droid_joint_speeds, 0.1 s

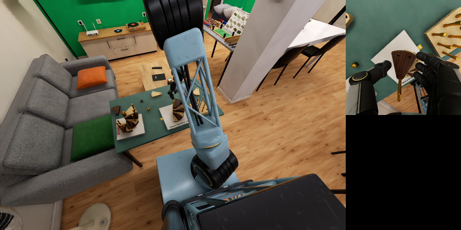R joints -24 31 -31 119 25 36 101, 623 -17 922, 0 -2 -100, -57 -82 1, 63, tips 0 -44 176, 30 41 178, 0 43 178, -30 41 178. Torso joints 499. Base. Camera 9 185 1638, 54 -14 -83, -25 -97 0

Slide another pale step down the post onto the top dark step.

[0.21, -0.08, 0.13, -0.09, -0.21, 0.08, -0.60, 0.55, 0.000, -0.026, -0.001, 0.000, 0.033, 0.000, 0.000, 0.036, -0.005, 0.000, 0.037, -0.003, 0.001, 0.000, 0.000, 0.00]
